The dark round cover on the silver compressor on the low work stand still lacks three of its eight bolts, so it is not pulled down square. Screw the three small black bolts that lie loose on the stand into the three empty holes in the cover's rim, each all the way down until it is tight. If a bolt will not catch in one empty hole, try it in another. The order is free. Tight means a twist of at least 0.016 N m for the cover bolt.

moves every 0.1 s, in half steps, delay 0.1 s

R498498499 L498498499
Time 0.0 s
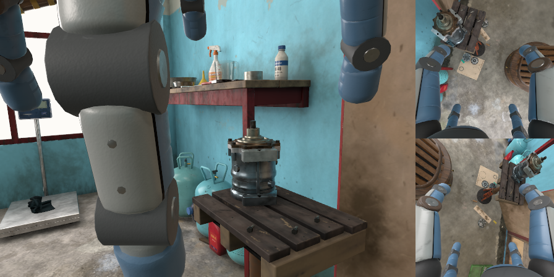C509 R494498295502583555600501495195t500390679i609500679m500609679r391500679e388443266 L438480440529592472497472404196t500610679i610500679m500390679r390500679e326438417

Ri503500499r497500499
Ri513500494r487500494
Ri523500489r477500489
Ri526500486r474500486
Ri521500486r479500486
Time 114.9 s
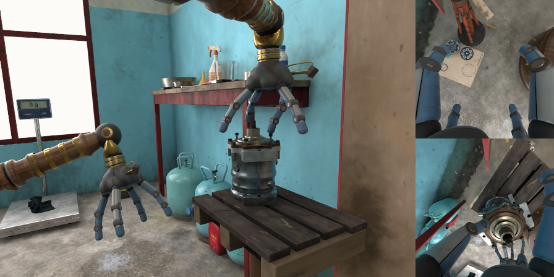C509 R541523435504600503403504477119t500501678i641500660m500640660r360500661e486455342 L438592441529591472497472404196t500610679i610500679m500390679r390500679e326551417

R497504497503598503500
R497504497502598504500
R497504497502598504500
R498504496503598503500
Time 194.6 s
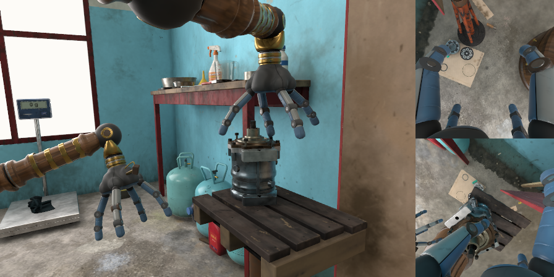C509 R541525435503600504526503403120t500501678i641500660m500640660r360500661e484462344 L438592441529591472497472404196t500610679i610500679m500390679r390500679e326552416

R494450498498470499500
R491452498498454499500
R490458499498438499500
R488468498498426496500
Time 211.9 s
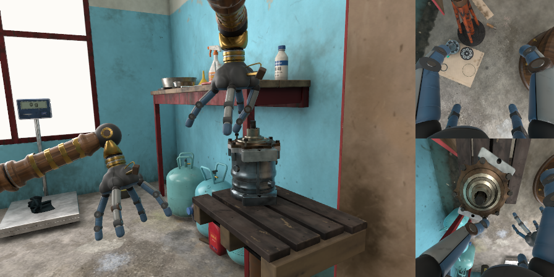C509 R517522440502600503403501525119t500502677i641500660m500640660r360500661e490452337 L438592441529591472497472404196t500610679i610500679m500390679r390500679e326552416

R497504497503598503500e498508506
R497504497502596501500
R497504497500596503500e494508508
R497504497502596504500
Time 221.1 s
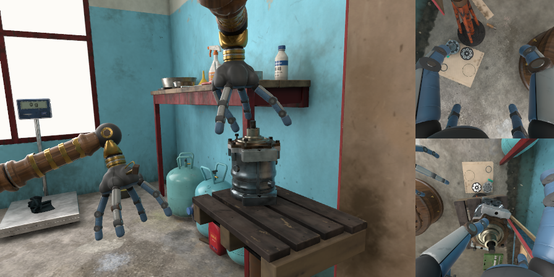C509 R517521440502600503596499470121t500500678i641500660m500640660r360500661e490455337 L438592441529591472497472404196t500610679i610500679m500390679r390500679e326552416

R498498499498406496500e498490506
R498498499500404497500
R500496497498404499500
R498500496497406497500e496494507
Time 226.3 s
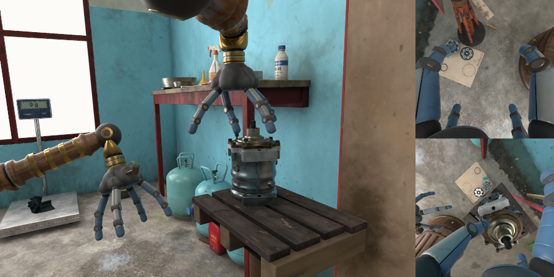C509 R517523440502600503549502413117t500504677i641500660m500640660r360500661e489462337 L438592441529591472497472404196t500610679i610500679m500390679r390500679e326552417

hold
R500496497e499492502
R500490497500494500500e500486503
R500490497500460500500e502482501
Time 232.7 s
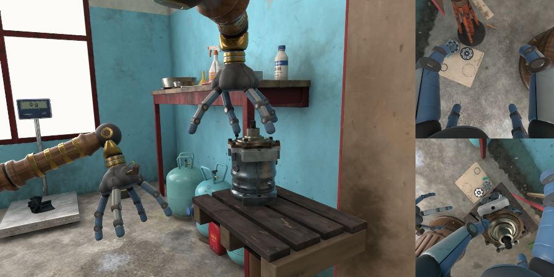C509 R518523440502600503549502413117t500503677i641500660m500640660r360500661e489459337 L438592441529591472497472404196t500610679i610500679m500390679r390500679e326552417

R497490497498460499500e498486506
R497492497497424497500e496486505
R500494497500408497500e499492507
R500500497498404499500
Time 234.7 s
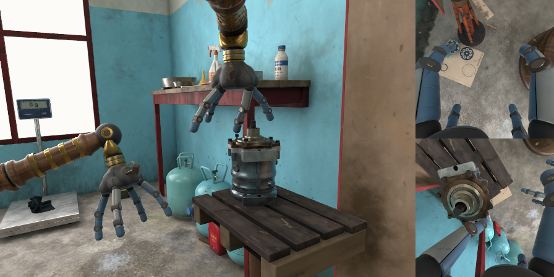C509 R517522440502600502443499582121t500500678i641500660m500640660r360500661e490452337 L438592441529591472497472404196t500610679i610500679m500390679r390500679e326552417

R497500497500404497500e500498500
R500498497500406497500
R500496497498408496500
R498498496500408497500e499500504
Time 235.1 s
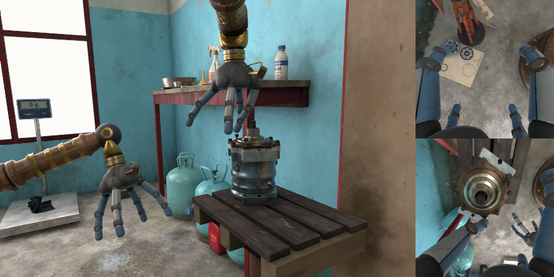C509 R518522440502600503401501515121t500500678i641500660m500640660r360500661e490451337 L438592441529591472497472404196t500610679i610500679m500390679r390500679e326552417

R497498497500408497500
R500498497500410497500
R500504497500428497500e499500507
R501508498498464499500
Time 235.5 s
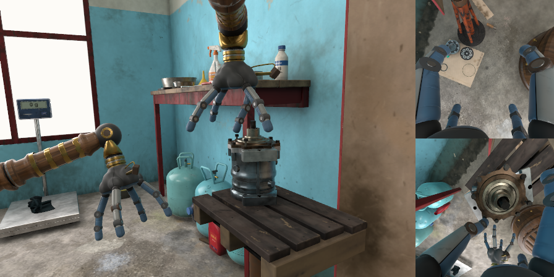C509 R517522440502600503414503448121t500500678i641500660m500640660r360500661e490451336 L438592441529591472497472404196t500610679i610500679m500390679r390500679e326551417

R500508497500510500500
R497506497502556501500
R497506497503584503500
R497506497502592504500e495508506
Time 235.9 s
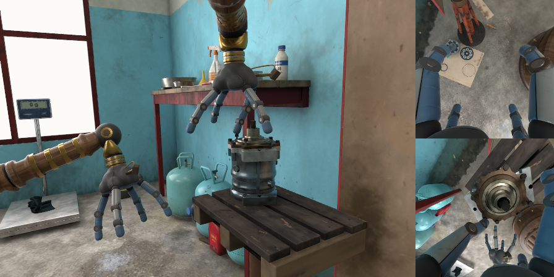C509 R518523440502600503410503457120t500501678i641500660m500640660r360500661e490451337 L438592441529591472497472404196t500610679i610500679m500390679r390500679e326552417

R498506496502594504500
R500504497500596503500
R498504496500596503500e495506509
R497504497502596504500
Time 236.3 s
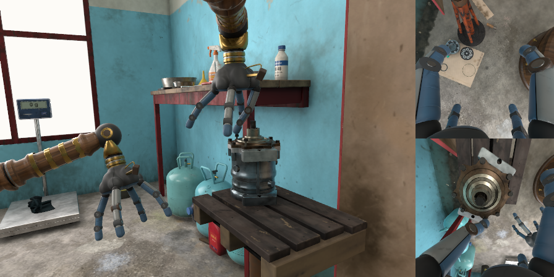C509 R518523440502600502406501534118t500502677i641500660m500640660r360500661e490452337 L438592441529591472497472404196t500610679i610500679m500390679r390500679e326551417

R497504497503598503500
R497504497503598503500e498508506
R497504497502596504500
R497504497502596504500e496504507
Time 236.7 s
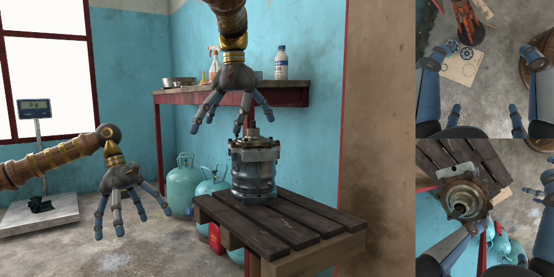C509 R518523440502600503445499583118t500502677i641500660m500640660r360500661e490453337 L438592440529591472497472404196t500610679i610500679m500390679r390500679e326551417

R497504497500598503500
R497504497500598503500
R497504497502596504500
R497504497503596503500e497510503
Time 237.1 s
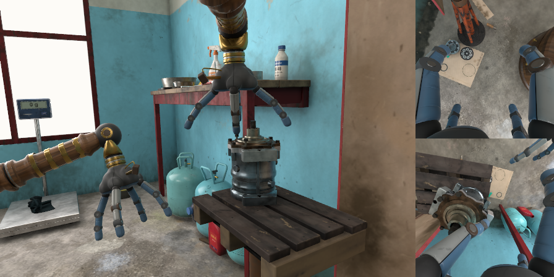C509 R518523440502600502524497597118t500502677i641500660m500640660r360500661e490454337 L438592441529591472497472404196t500610679i610500679m500390679r390500679e326552417

R498504499503598503500
R498504499503598503500e497508503
R498504496502598504500
R500504497502596504500e496506505
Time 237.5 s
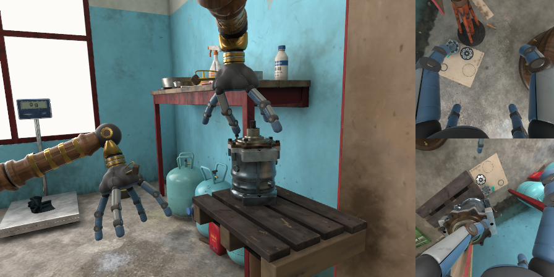C509 R517523440502600503583497556118t500503677i641500660m500640660r360500661e490455337 L438592441529591472497472404196t500610679i610500679m500390679r390500679e326551417

R500502497502596504500
R497502497502598501500
R497502497502598501500
R497502497502596504500
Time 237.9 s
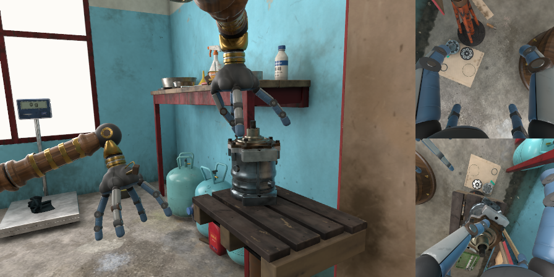C509 R518523440502600502599498486117t500503677i641500660m500640660r360500661e490456337 L438592441529591472497472404196t500610679i610500679m500390679r390500679e326552417

R497504497502596504500
R498504496503598503500
R498502496503596503500e499510502
R498502496502564501500
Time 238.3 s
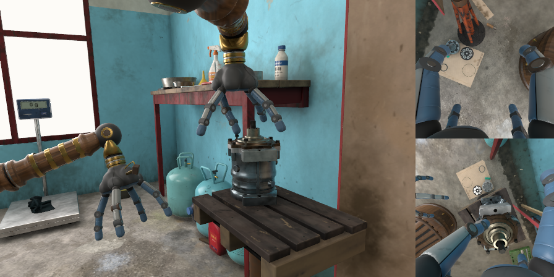C509 R518523440502600503565501424117t500503677i641500660m500640660r360500661e489460337 L438592441529591472497472404196t500610679i610500679m500390679r390500679e326552417

R497504497500526500500
hold
hold
R497496497
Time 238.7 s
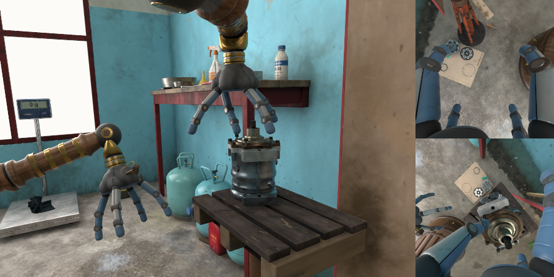C509 R518523440502600503548501412117t500503677i641500660m500640660r360500661e489460337 L438592441529591472497472404196t500610679i610500679m500390679r390500679e326552417

R497490497500494500500
R498490499500460500500e500480506
R498494499498424499500
R500496497500408497500
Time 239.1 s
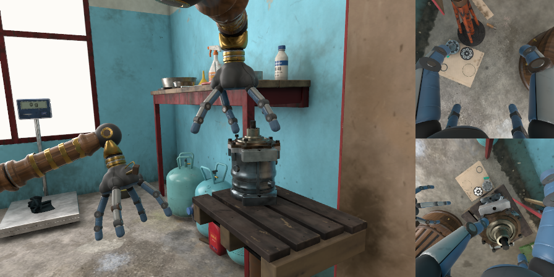C509 R518522440502600503566501425120t500500678i641500660m500640660r360500661e489458337 L438592441529591472497472404196t500610679i610500679m500390679r390500679e326552417

R498498496498404499500
R500498497497404497500e496488505
R498498499498404496500
R498498499500406497500
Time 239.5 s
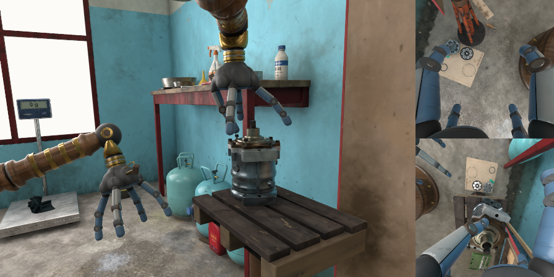C509 R517522440502600502599498488121t500500678i641500660m500640660r360500661e490456337 L438592441529591472497472404196t500610679i610500679m500390679r390500679e326552417

R500498497498406499500
R500498497498406499500e496494507
R498498499500406497500
R500496497498404496500e498492506
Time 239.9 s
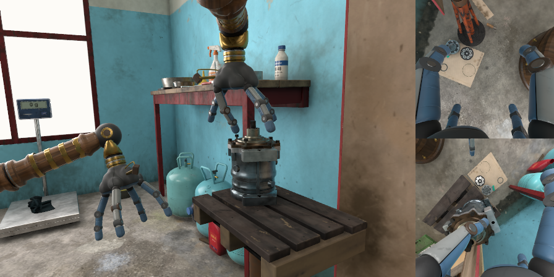C509 R517522440501600503582497557121t500500678i641500660m500640660r360500661e490455337 L438592441529591472497472404196t500610679i610500679m500390679r390500679e326552417

R500498497498404496500
R500496497498406499500
R498500496498406499500e498492506
R498498499498406496500
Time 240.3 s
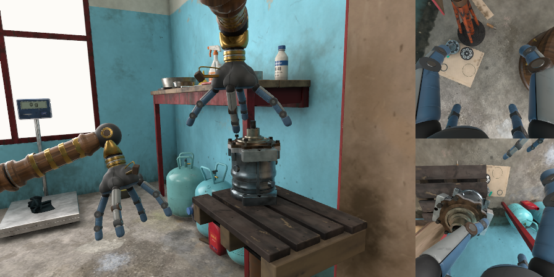C509 R517522440501600503522497597121t500500678i641500660m500640660r360500661e490454337 L438592441529591472497472404196t500610679i610500679m500390679r390500679e326552417

R498496499498406496500
R498498499500404497500
R500500497500404497500e499496507
R500498497498406496500
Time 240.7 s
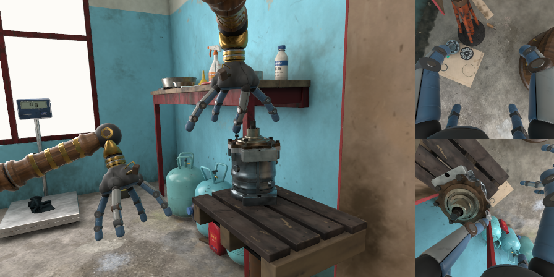C509 R517522440502600503451498587121t500500678i641500660m500640660r360500661e490453337 L438592441529591472497472404196t500610679i610500679m500390679r390500679e326551417

R500496497498406496500
R498498496498406499500e497498503
R500498497498406499500
R500496497498408496500
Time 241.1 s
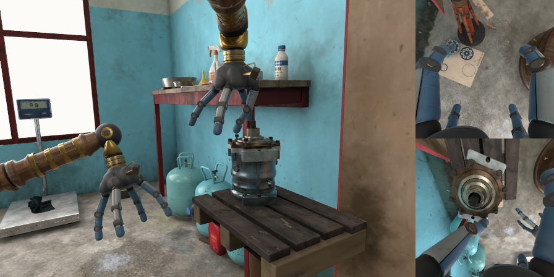C509 R517522440501600502405501532121t500500678i641500660m500640660r360500661e490452337 L438592441529591472497472404196t500610679i610500679m500390679r390500679e326552417

R498498499498408496500e496496502
R498498499500408497500
R500498497500410497500
R498504496498428499500
